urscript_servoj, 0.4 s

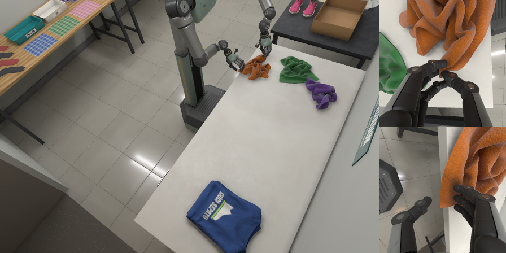R joints 23 6 -112 82 58 -72 56, 322 63 808, 59 1 -81, 81 1 59, 44, tips 0 -32 145, 23 30 147, 0 30 147, -23 31 146. L joints 38 47 -69 99 -60 -38 100, 464 217 883, 19 -8 -98, -91 37 -20, 1, tips 0 5 144, 23 0 143, 0 -14 149, -23 8 141. Torso joints 934. Base. Camera 939 -1230 2266, -39 38 -84, 83 54 -14
servoj([0.3977, 0.1131, -1.9622, 1.4272, 1.0049, -1.2602, 0.9795]) # right
rq_move(165) # right
set_thumb([0.000, -0.032, 0.145]) # right
set_index([0.023, 0.030, 0.147]) # right
set_middle([0.000, 0.030, 0.147]) # right
set_ring([-0.023, 0.031, 0.146]) # right
servoj([0.6702, 0.8197, -1.2015, 1.7318, -1.0487, -0.6656, 1.7383]) # left
rq_move(253) # left
set_thumb([0.000, 0.005, 0.144]) # left
set_index([0.023, 0.000, 0.143]) # left
set_middle([0.000, -0.014, 0.149]) # left
set_ring([-0.023, 0.008, 0.141]) # left
set_torso([0.934])
set_base([0.000, 0.000, 0.0000])

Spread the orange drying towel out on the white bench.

servoj([0.4001, 0.1171, -1.9599, 1.4340, 1.0040, -1.2602, 0.9771]) # right
rq_move(185) # right
set_thumb([0.000, -0.027, 0.145]) # right
set_index([0.023, 0.025, 0.147]) # right
set_middle([0.000, 0.025, 0.147]) # right
set_ring([-0.023, 0.027, 0.146]) # right
rq_move(255) # left
set_thumb([0.000, -0.015, 0.131]) # left
set_index([0.023, 0.003, 0.141]) # left
set_middle([0.000, 0.008, 0.140]) # left
set_base([0.000, 0.000, 0.0003])
